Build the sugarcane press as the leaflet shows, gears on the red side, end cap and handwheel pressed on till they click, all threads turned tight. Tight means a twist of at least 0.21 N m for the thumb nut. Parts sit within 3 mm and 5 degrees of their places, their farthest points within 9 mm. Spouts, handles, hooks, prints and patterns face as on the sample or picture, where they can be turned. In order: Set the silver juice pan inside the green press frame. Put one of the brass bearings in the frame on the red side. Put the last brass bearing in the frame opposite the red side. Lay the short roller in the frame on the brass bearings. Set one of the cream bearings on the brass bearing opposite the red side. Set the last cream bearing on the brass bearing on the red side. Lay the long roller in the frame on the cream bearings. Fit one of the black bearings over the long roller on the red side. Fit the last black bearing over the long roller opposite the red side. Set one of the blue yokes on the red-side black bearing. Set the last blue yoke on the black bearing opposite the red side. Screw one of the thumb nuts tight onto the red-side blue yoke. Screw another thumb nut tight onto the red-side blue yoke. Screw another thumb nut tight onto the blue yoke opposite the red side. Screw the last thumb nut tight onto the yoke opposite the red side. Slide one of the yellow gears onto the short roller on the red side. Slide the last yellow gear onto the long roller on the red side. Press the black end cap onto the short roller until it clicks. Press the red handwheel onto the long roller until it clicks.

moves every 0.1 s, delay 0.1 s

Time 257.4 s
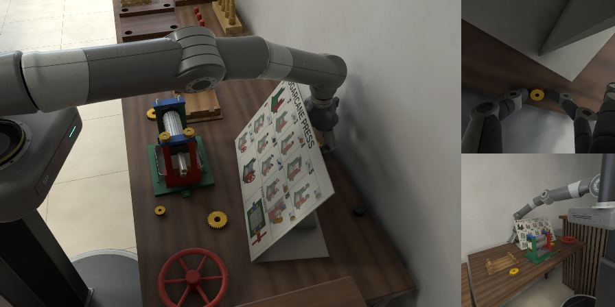C547 R566707455509599509446497584037t500469675i530625657m500529678r470623658e483599400

hold
Rt500500501
hold
hold
R500501500
Rt500499500
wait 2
Rt500505500m500495500
hold
Rm500495500
Rt500505500m500495500
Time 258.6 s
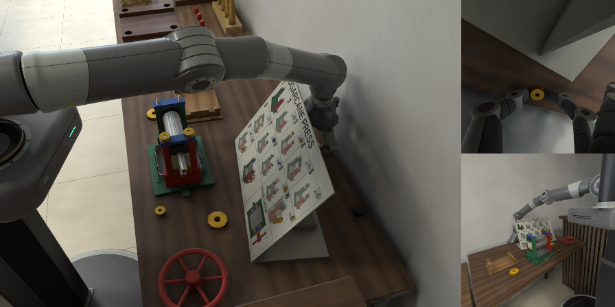C547 R566707455509599509446498584032t500471676i530625657m500526678r470623658e483599400

Rt500505500m500495500
Rt500505500m500495500
Rt500502500m500495500
Rt500510496i500498501m500485494r500499500
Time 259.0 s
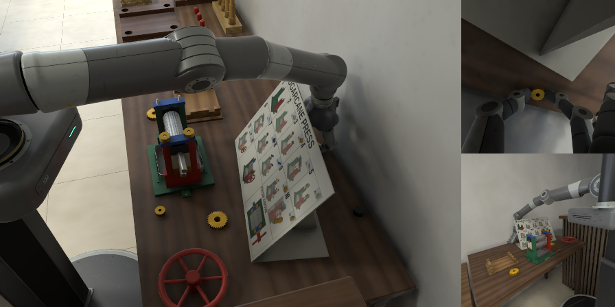C547 R566707455509599509446498584024t500474676i530625657m500522678r470623658e483599400

Rt500521491i500495504m500469485r500496503
Rt500529486i500493506m500459476r500493506
R500500499i500492506r500493505
R500498497500501500500t500528487i500492506m500459477r500494504
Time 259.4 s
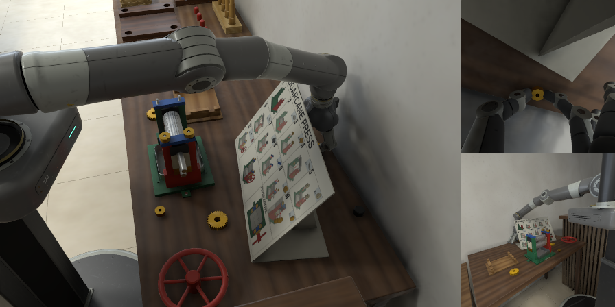C547 R566707455509599509446498584019t500477675i530620661m500519678r470616664e483599400

R501494493t500527488i500492506r500495504
R502490489501502499500i500492505r500492505
R504483478502503499500i500492505r500492505e509474475
R506477464502505499500i500492505r500495503
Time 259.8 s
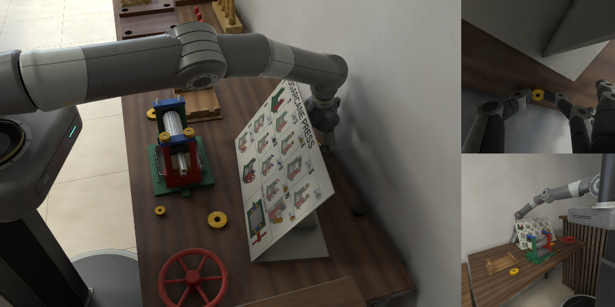C547 R566705452510599509448498585019t500477675i530611668m500519677r470609669e484595397

R510475452501507498500i500492505r500496502
R512478448501507499500i500492505r500496502
R513484447501506500500
R514488445500506501500i500497501r500496502
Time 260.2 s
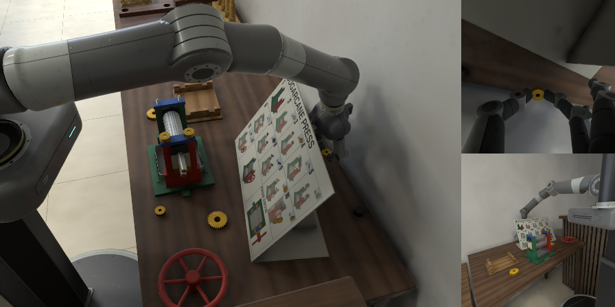C547 R570695434513599510455497589019t500477675i530601674m500519677r470602673e487580382

R514489444499505501500
R514488444499505501500
R512488447499504501500i500497501r500498501
R512488451
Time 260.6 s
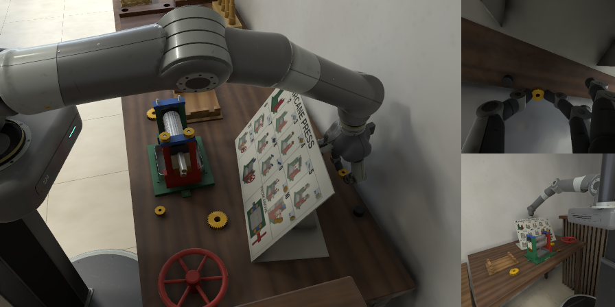C547 R576690409513599509463497593019t500477675i530598675m500519677r470599675e487575368

R511484456499501500500
R510478461
R508471468
R505467478
